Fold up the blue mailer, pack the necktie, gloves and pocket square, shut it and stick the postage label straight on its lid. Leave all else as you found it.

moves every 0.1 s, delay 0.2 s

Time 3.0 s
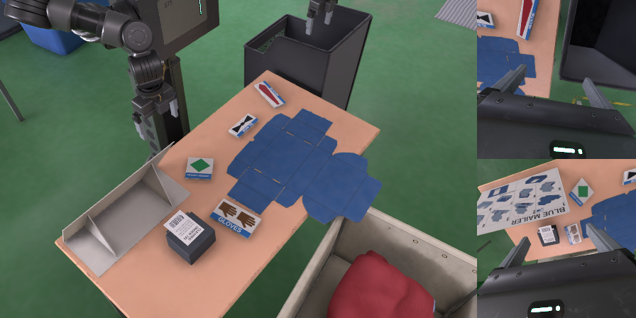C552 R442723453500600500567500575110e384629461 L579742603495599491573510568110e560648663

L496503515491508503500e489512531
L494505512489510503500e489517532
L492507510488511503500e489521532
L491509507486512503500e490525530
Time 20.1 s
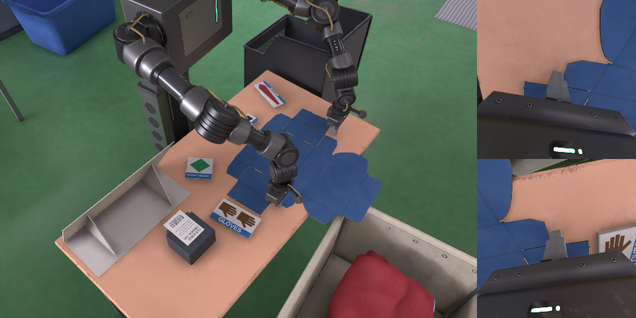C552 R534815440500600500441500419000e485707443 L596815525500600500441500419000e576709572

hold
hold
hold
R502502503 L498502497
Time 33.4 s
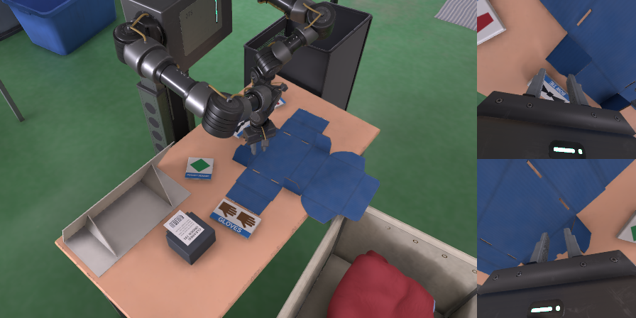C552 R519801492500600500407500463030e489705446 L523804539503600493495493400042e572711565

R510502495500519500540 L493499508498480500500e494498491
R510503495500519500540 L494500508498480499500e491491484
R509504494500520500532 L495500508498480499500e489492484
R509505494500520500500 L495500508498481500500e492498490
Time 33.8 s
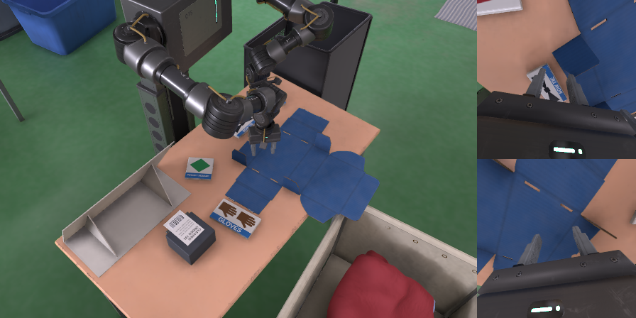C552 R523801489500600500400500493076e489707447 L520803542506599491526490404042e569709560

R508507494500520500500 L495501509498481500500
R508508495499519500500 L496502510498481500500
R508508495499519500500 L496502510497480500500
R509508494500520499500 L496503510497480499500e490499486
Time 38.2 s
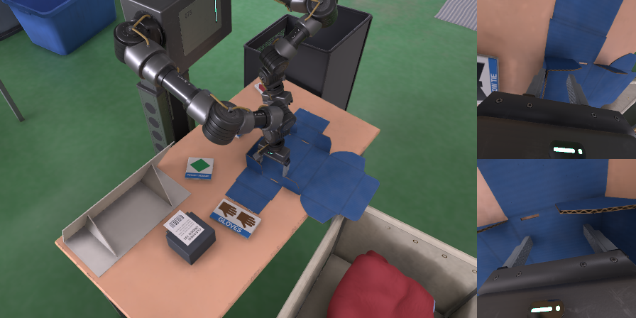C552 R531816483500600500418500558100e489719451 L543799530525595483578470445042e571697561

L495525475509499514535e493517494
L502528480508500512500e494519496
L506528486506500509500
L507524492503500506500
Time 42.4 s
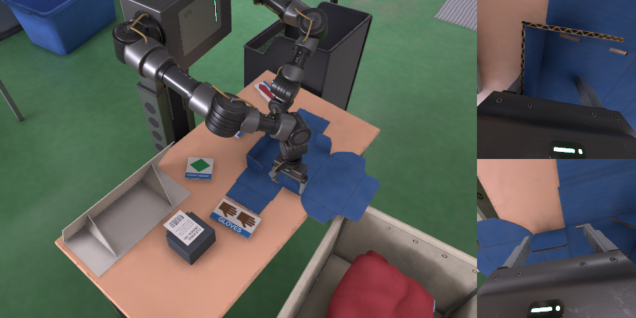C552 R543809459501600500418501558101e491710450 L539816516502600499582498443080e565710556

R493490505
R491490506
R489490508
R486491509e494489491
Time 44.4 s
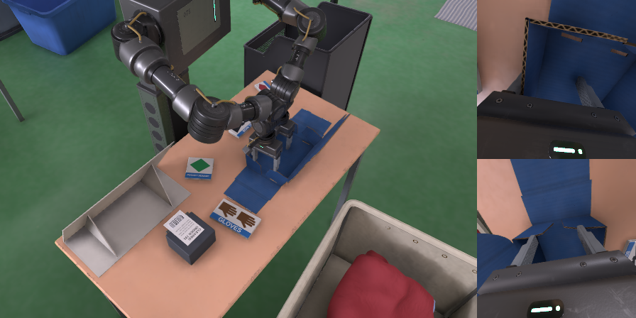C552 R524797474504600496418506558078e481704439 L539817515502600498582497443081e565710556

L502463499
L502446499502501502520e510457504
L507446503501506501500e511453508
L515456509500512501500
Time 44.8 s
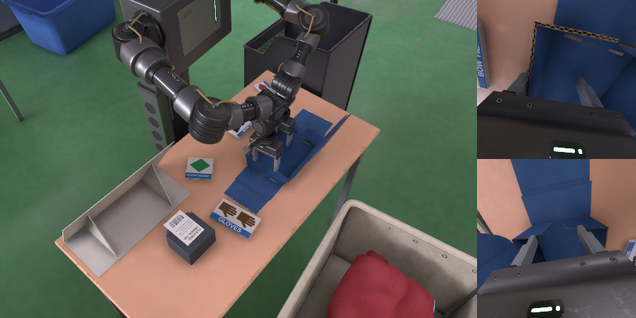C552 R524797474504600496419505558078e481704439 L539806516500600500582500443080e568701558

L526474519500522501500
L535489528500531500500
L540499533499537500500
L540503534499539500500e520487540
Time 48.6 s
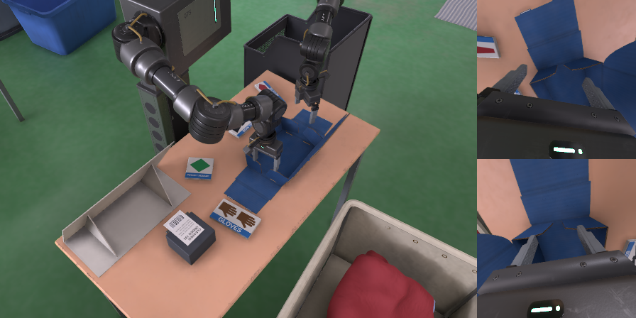C552 R524797474504600497419505558078e481704439 L562786526500600498549498413109e581693577

L502530494501478500500
L503526497500488501500
L503518498
R501513498 L504510497
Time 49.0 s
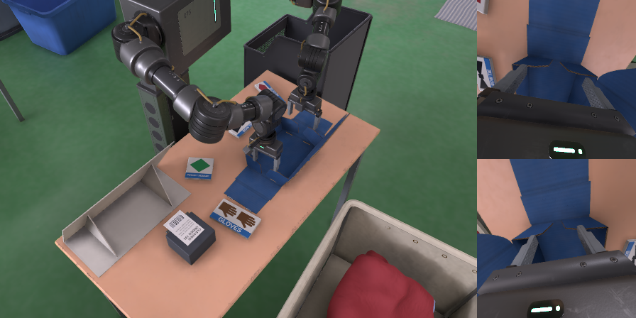C552 R524797474503600497418505558078e481704439 L561795523501600500579499438109e578700573

R501508498 L503507497
R501503497
R501498498 L502507498
R501496499 L501508500
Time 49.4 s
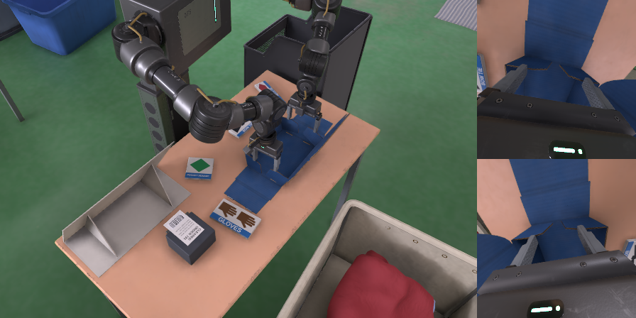C552 R524797474503600497418504558079e482703439 L562797522501600499580499440109e578701574

R500495500502500502525 L500508501502501502495
L498509503502501502500
L497511503502501502489
L497512503
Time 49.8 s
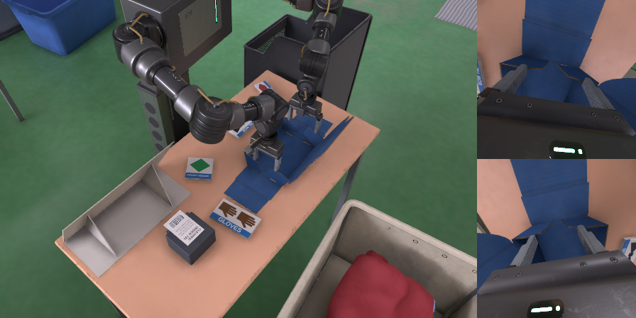C552 R524795473500600499418501558083e481702438 L562797522502600498580498440109e578701574

L498514502501501502491
L498515502
L499515501501500502494
R502501499 L499516501
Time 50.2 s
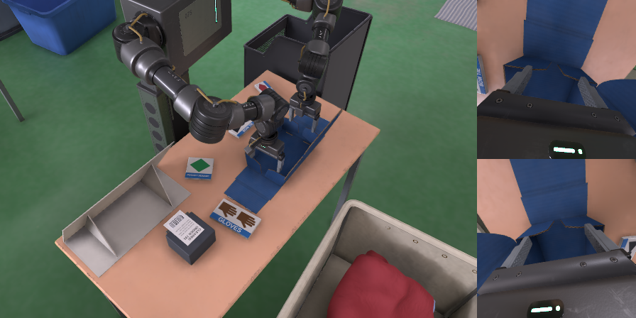C552 R524795473500600500418500558104e481702438 L562798522502600499579498439088e578701574

L500515501501500501497
L500516501
hold
hold
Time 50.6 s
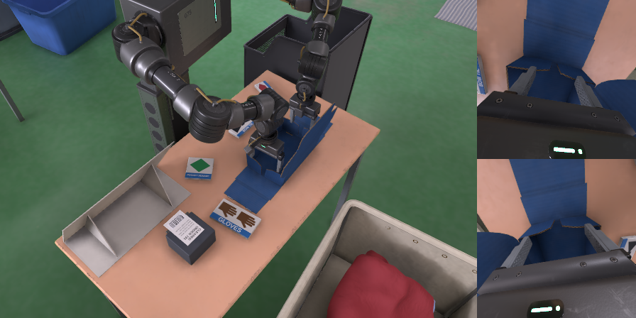C552 R523795473500600500418500558104e481702438 L561798522502600499580498440077e578702573

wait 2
R501506500500502500500
R500510501500504500500
R500512500
R502511499
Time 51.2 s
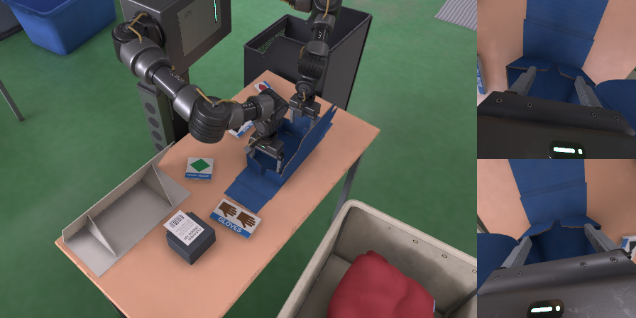C552 R523796474500600500420500560104e481703438 L561798522502600499580498440077e578702573

R503509499 L500511502
R502507499 L500507502
R502508499 L500502501
R501509499501500501494 L500495501501501502500
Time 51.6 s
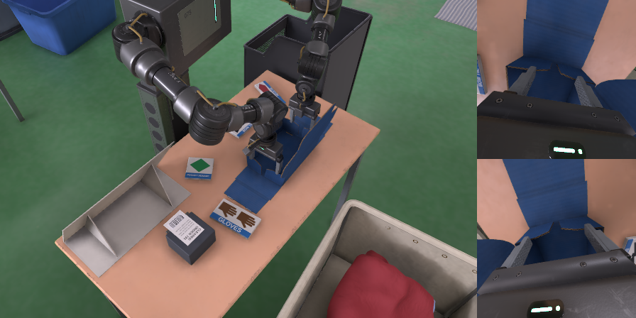C552 R523798474501600499421501561104e481705439 L561798522502600499580498440078e578702573

L500487500
R500510499501500501485 L501480501500502501522
R500510499 L502482510500511500500
R500509499501500502493 L502488521500522500500
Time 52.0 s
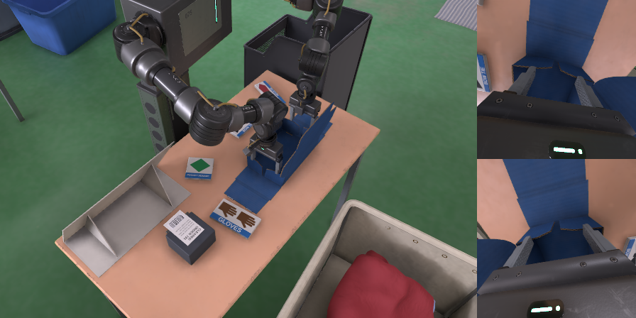C552 R524799474501600499421502561089e481705439 L561794523500600499579500439078e579699575

R500510499501500502500 L506497528500530500500e511489523
R501510499501500501495e500503501 L510504531499534500500e512491528
L514508530499536500500
R501510498 L518510528499536500500
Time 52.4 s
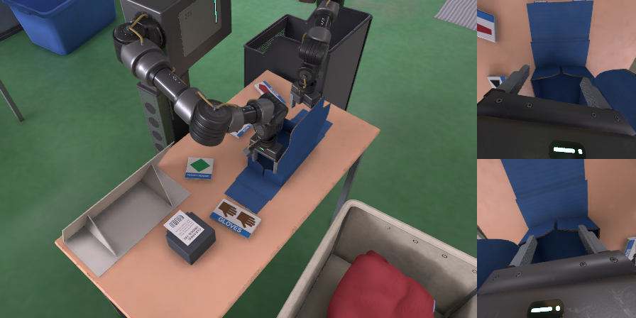C552 R523800474500600500421500561077e481706439 L563791533500600499551499414100e583694584

L519514527499535500500
L520513523499535500500
L516517519499536500500
L512523514499536500500e502506511
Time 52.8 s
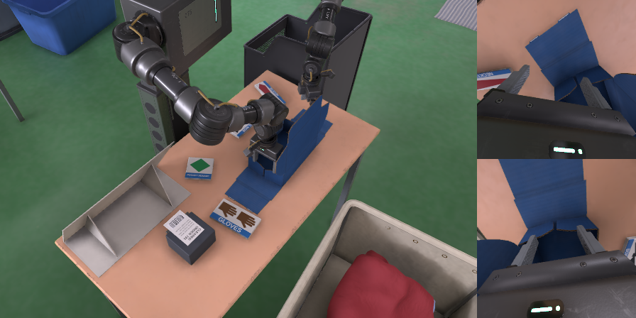C552 R523800474500600501420500561077e481705439 L569795543500600497509497400100e586694593

L507529507499536500500
L504531502499534500500
L502527499499527500500
L502519499499519500500
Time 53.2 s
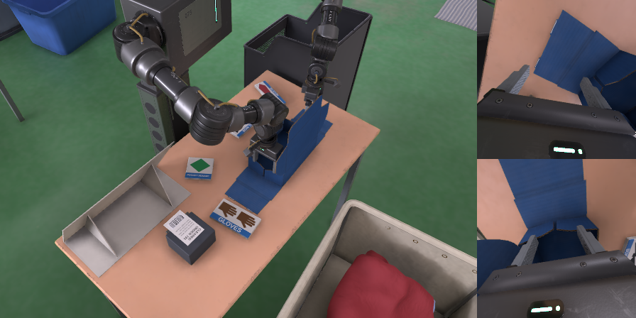C552 R523800474500600501420500561077e481705439 L573806549497600496454495411100e587699598

L501510499500510500500e499509500
hold
hold
hold
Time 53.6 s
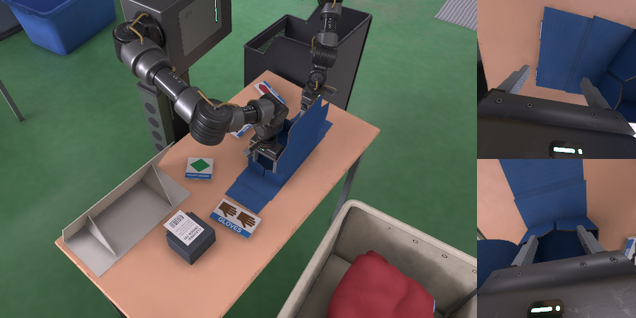C552 R523800474500600501420500561077e481705439 L573811549497600496439495421100e586703598

hold
hold
L501500499
L500500500
L500500500
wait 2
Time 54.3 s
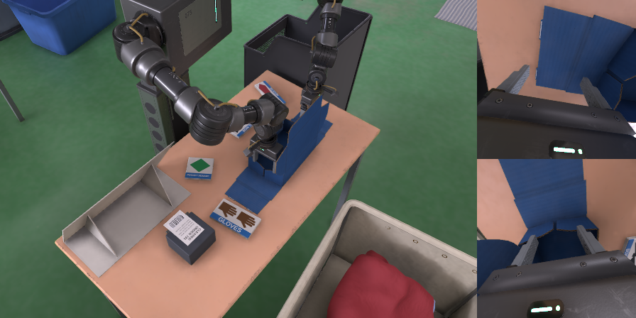C552 R523800474500600501420500561077e481705439 L573810549497600496439495421100e586702598

R501501499 L501501499
hold
hold
hold
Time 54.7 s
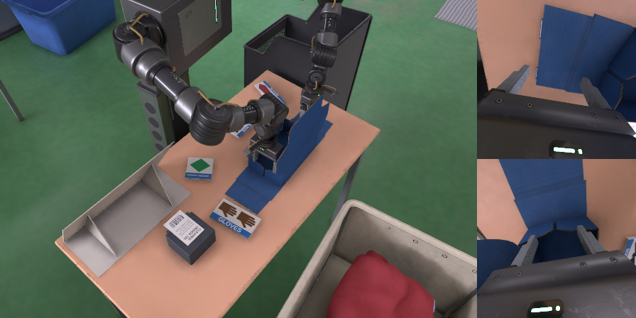C552 R524799474500600501421500561077e481705439 L573811549497600496439495421100e586702598

hold
R500500500
hold
hold
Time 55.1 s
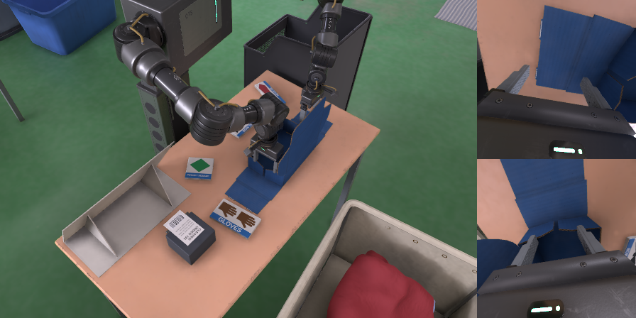C552 R524799474500600500421500561077e481705439 L573810549497600496439495421100e586702598

hold
R500500500
hold
hold
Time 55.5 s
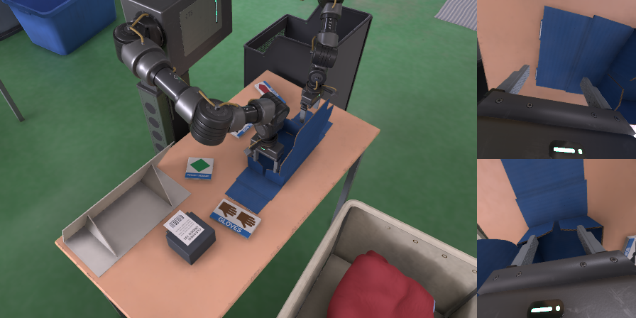C552 R524799474500600500421500561077e481704439 L573810549497600496439495421100e586702598

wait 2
R499508500500500500506 L499508499500499500500
R498513499 L498515498
R498515499 L498517497
L499514495501500499500
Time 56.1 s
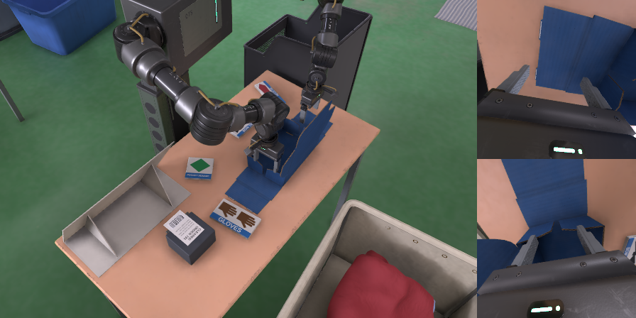C552 R524798474501600500421500561079e481704439 L573811549497600496439495421100e586703598

L499509494
L498504494
L497502493
L497501493
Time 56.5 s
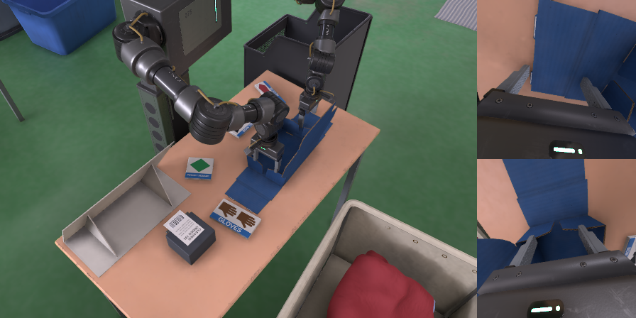C552 R524798474501600500421501561082e481704439 L572816548498600497440496420100e585707595

L498497493
L497493493498500502500
L497488493497500502500
L497485492496500503500
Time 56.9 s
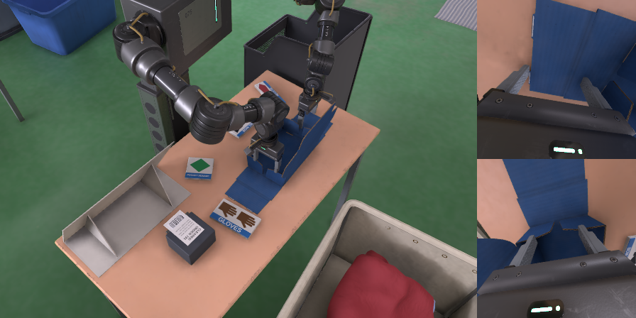C552 R524798474501600500421501561082e481704439 L571816548498600498440497420101e585707594

L496483491495500504500
L495480489494500505500
L494480488493500506500
L493481486492500506500
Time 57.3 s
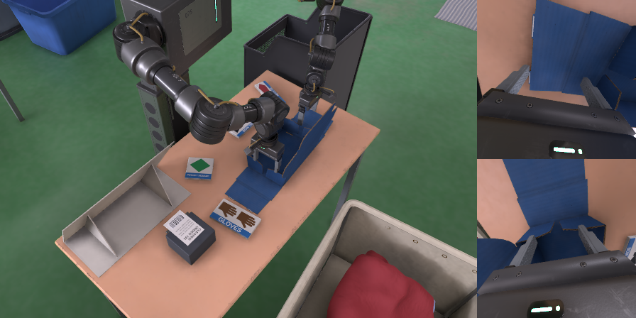C552 R524798474501600499421501561082e481704439 L571810547496600494440492420101e586703598

L492482485492500506500
L492485486493500505500
L499495495496501503500
L507508506500501500500e501500507
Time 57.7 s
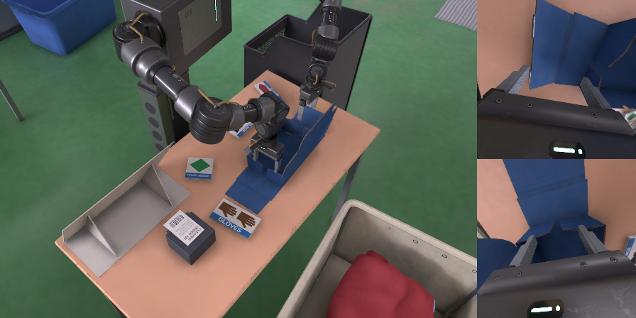C552 R524798474501600499421501561082e481704439 L568802544489598486441482421101e588699603

L512521512504500497500
L512528511507500495500
L507530506508500495500
L501527498506500496500
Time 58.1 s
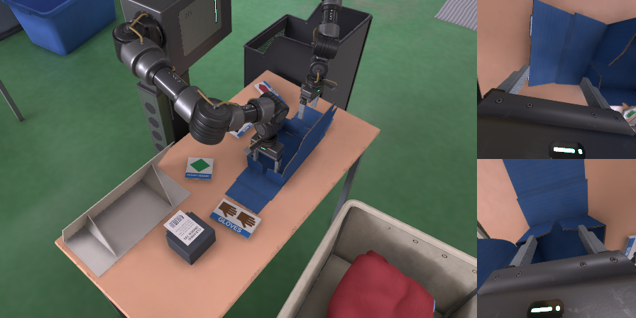C552 R524798474501600500421501561082e481704439 L570804546491599487440484422100e588700604

L497517493504500497500
L495505490
L495491489498500501500
L494483488494500504500
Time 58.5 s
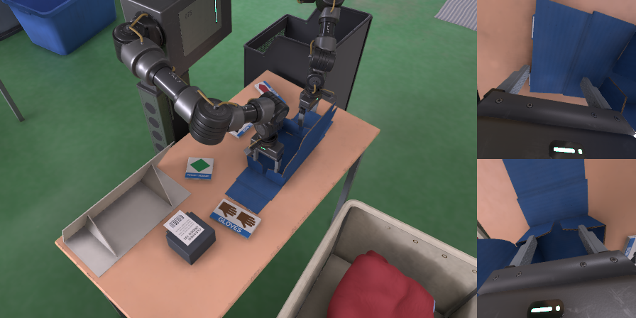C552 R524798474501600500421501561082e481704439 L571815547497600497439495421101e585706595

L492477487491500507500
L491475485489500508500
L489474482489500508500
L489474481491500507500e503486513
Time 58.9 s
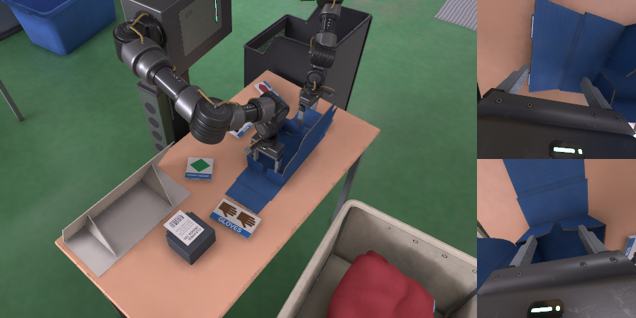C552 R524798474501600499421501561082e481704439 L570809546494599492440490421101e586703599

L485475477496500504500e500484492
L482478473502500499500e496484471
L480484470507500496500
L480491470509500494500
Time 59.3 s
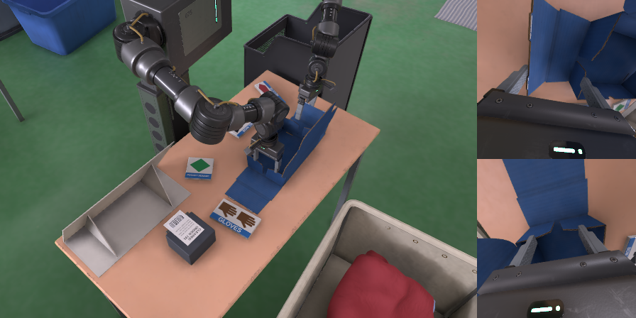C552 R524798474501600500421501561082e481704439 L564797538486597481441477422100e587696598

L482501473509500494500
L484510475508500494500
L487522480507500495500
L490531484506500496500
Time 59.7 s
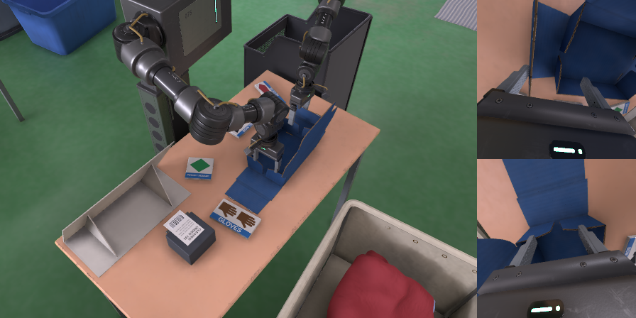C552 R524798474501600500421501561082e481704439 L556795528495600493440491420100e581695577

L493536488
L496532492501500499500
L505514504
L515495516499500499500
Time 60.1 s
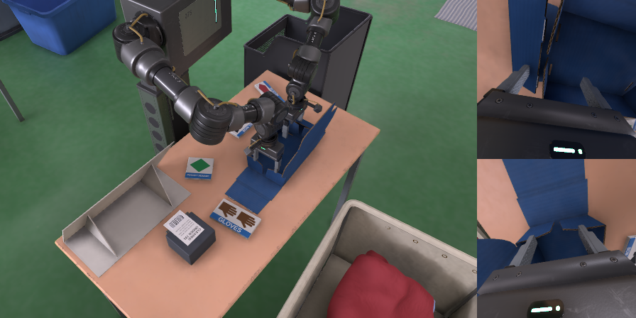C552 R524798474501600500421501561082e481704439 L552807522500600500440500420100e574704567

L526493522496500497500e518489531
L532504522492500494500e518496536
L529518511489500492500
L522525500488500491500
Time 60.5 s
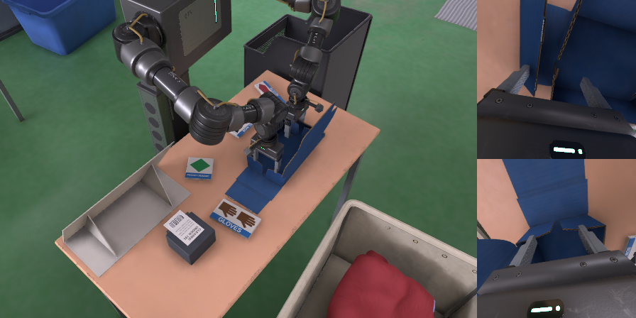C552 R524798474501600500421501561082e481704439 L559807529503600497440500420100e580702577

L512518495492500494500
hold
L501502498499500499500
hold
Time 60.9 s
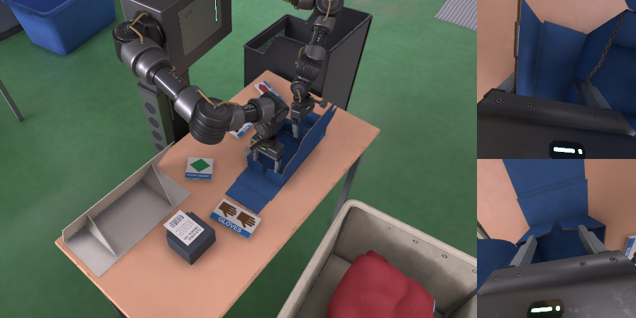C552 R524798474501600500421501561082e481704439 L566814531513598484440495420100e581707583

hold
L502501498
L501503497500500501494
L499507494
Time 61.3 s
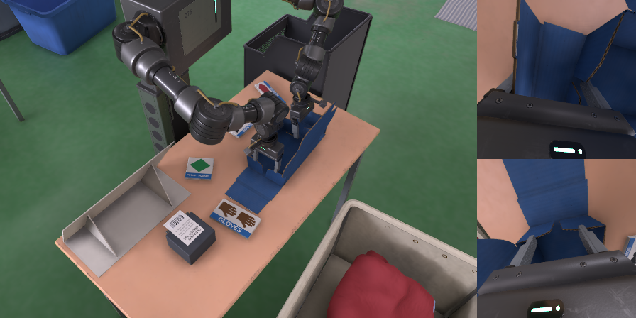C552 R524798474501600500421501561082e481704439 L566814530514598483440495421100e582707583

L497506493
L497500493
L496492492
L496488491499500501500
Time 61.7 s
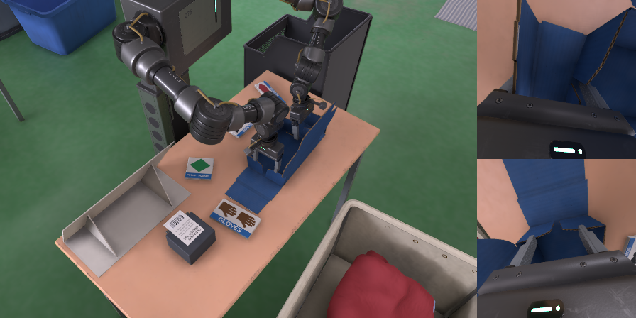C552 R524798474501600500421501561082e481704439 L566815530514598484440495420095e581708582

L495484490496500503500
L493481488492500506500
L492479486489500509500
L490478484486501511500
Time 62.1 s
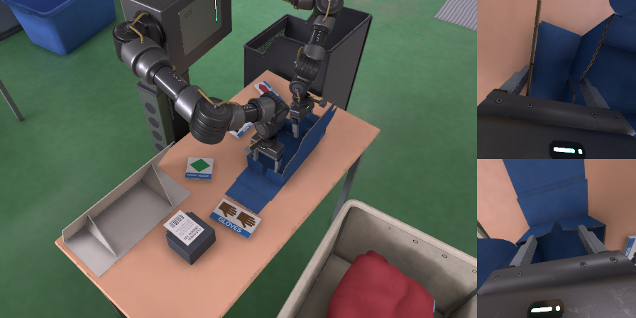C552 R524798474501600500421501561082e481704439 L565811529513598483440494420096e581706582

L487478481485501512500
L487481480485500512500e507501529
L488483481485500512500
L490486482486500511500
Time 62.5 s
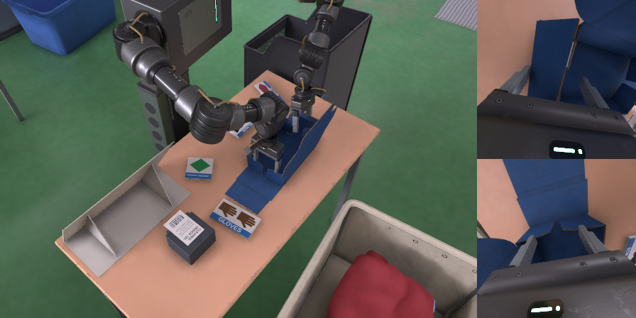C552 R524798474501600500421501561082e481704439 L562802525502594467442474423095e585703593

L491490485488500509486
L493494488489500508500
L498500494490500507475
L505505502492500505500
